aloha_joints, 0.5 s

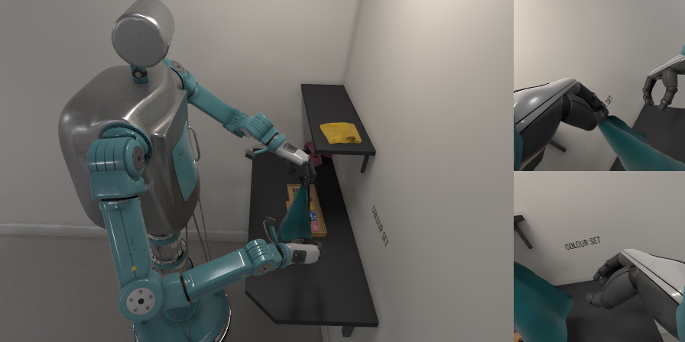R joints 10 36 -22 104 43 -33 60, 507 -176 210, 25 78 -57, 95 -31 0, 28, tips 15 25 125, 21 68 126, 4 69 125. L joints 49 14 -57 113 12 -73 40, 491 -48 338, 36 -20 -91, -79 46 -41, 0, tips 15 -47 121, 22 -52 125, 6 -52 124. Torso joints 428. Base. Camera 345 -793 961, 0 79 -61, 100 2 3
[0.849, 0.245, -0.994, 1.969, 0.204, -1.270, 0.706, 0.00, 0.015, -0.047, 0.121, 0.022, -0.052, 0.125, 0.006, -0.052, 0.124, 0.180, 0.629, -0.376, 1.812, 0.752, -0.580, 1.043, 0.29, 0.015, 0.025, 0.125, 0.021, 0.068, 0.126, 0.004, 0.069, 0.125, 0.428, 0.000, 0.000, 0.000]

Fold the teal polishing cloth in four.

[0.849, 0.246, -0.994, 1.970, 0.205, -1.270, 0.705, 0.00, 0.020, -0.076, 0.103, 0.019, -0.028, 0.111, 0.005, -0.040, 0.117, 0.390, 0.647, -0.596, 1.513, 1.461, -0.446, 0.450, 0.25, 0.015, 0.027, 0.124, 0.021, 0.066, 0.125, 0.004, 0.067, 0.125, 0.428, 0.000, 0.000, 0.000]
